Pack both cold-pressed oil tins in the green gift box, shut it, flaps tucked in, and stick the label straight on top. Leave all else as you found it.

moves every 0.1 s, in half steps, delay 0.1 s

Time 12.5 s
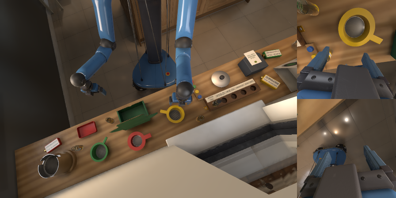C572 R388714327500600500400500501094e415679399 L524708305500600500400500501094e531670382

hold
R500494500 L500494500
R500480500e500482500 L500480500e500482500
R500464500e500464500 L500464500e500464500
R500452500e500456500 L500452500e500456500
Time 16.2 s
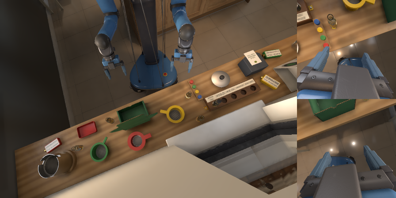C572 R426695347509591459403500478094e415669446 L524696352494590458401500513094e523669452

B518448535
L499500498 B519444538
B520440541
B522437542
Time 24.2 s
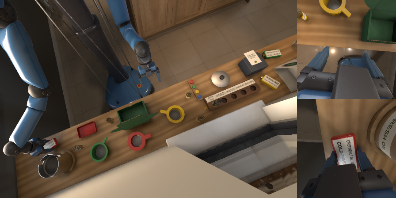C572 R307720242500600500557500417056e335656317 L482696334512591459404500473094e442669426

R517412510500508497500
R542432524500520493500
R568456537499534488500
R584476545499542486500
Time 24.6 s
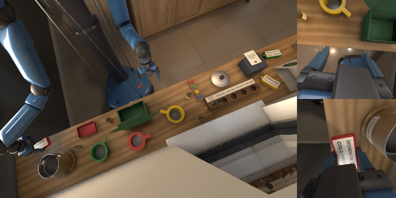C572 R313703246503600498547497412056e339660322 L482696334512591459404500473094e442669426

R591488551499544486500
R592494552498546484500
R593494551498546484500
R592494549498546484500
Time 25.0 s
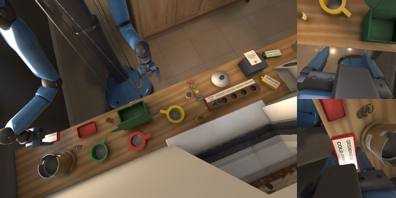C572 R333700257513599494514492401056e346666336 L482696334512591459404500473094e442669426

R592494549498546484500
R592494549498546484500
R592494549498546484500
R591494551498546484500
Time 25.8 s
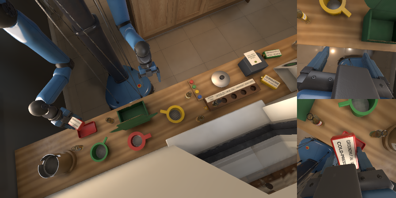C572 R370698277524595478450493414056e353670364 L482696334512591459404500473094e442669426

R588492547497544482500
R578494543498540484500
R565496535499534488500
R537498520500520493500
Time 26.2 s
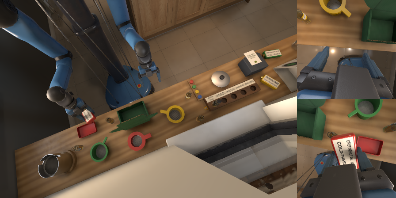C572 R390696288525591468422498437056e346669377 L482696334512591459404500473094e442669426

R512498506
hold
hold
hold
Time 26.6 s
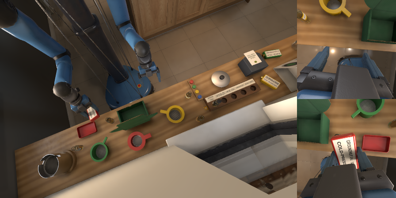C572 R393696289525591466419500441056e346669377 L482696334512591459404500473094e442669426

B500503500
B500508498
B499513496
B499518495
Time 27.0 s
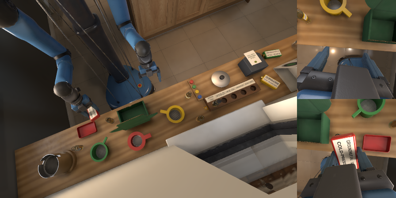C572 R394696291525591466419501442056e348669379 L484696335512591459404500473094e445669427

B499523494
B499528493
B499533491
B499537490
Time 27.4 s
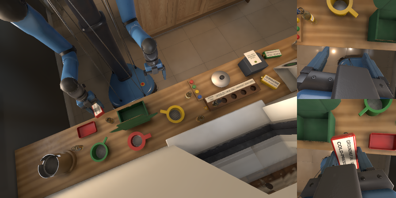C572 R402696296524591466418500443056e355669384 L492696338511591459403500475094e452669430

B499541489
B499545488
B499548487
B498550486
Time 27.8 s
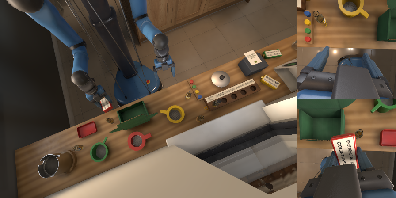C572 R416696305523591465415500447056e375669396 L508696344509591459402500479094e474669438

B498553485
B499556485
B499557485
B498557484
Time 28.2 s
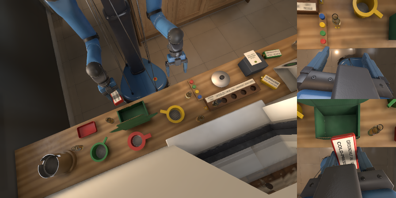C572 R433696315521591464413500451056e396669408 L527696350507591458401500483094e497669445

B498558484
B499558484
B499558484
B498557484
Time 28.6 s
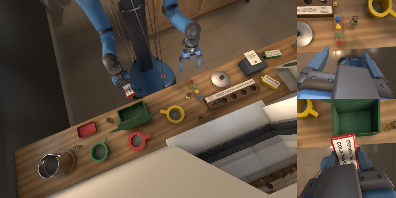C572 R449696324519591463411500454056e413669417 L544696354505591458401500488094e515669450

B498556485
B499554486
B499552486
B498548486
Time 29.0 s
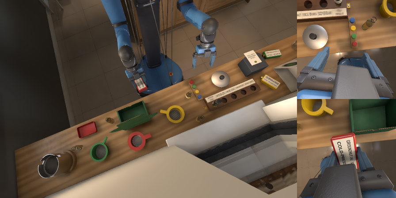C572 R470696333517591462409500459056e441669429 L566696359503591458400500493094e545669457

B498545487
B499542489
B499538490
B499534491
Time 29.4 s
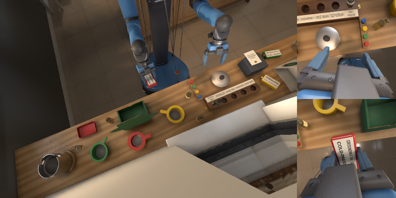C572 R482696339516591461407500462056e455669435 L579696361502591458400500496094e559669459

B499529492
B499525493
B499520495
B500514496
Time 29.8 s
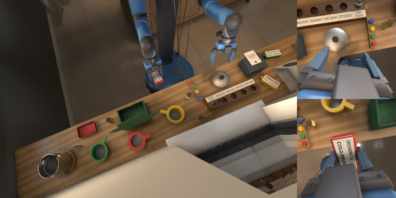C572 R492696342515591461407500464056e467669439 L589696363500591458400500498094e572669461

B500508497
B500504499
hold
hold
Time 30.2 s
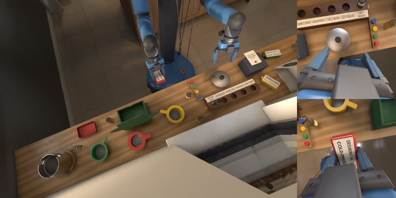C572 R494696343515591461406500465056e471669441 L592696363500591458400500499094e577669462

hold
hold
hold
L531502509503512498500
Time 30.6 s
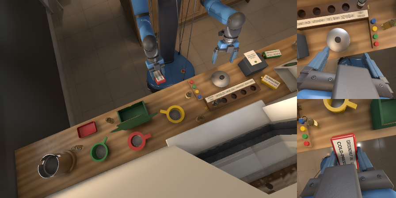C572 R494696343515591461406500465056e471669441 L591696363500591458400500499094e577669462

L562506517506524495496
L584508524507532493500
L594508528509538491494
L600510529510540490500
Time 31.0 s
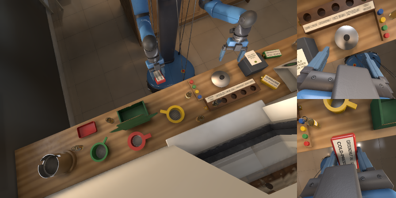C572 R494696343515591461406500465056e471669441 L608697368495593463403504522090e574669455

L603510530512540489495
L604510531512540489500
L601508531510540490500
L601508531510540490500
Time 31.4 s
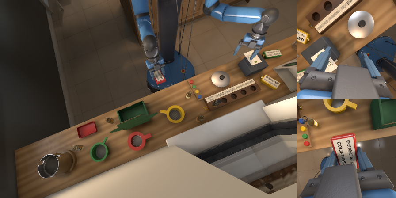C572 R494696343515591461406500465056e471669441 L631699374492596472414508551085e581670443

L604510531512540489496
L604510531512540489500
L603508530512540489500
L605508530512540489500
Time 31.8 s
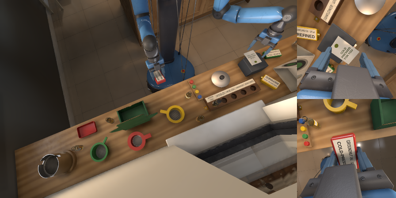C572 R494696343515591461406500465056e471669441 L653702381491598482435508575081e595668434

L605508530510540490495
L603508530510538490500
L603508530511538487500
L605508530511540487500
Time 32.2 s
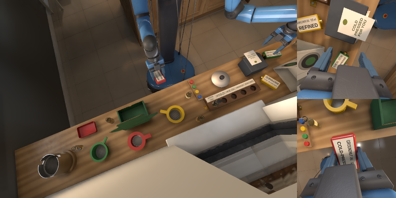C572 R494696343515591461406500465056e471669441 L676704388494599491460506592076e610664429

L603508530510540490496
L592506525510536490500
L576506519509528491500
L543502511505516494500
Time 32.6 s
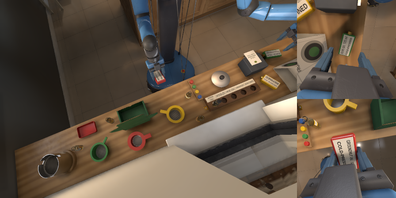C572 R494696343515591461406500465056e471669441 L694705393498600499484501599072e621658426

hold
L502498499
hold
hold
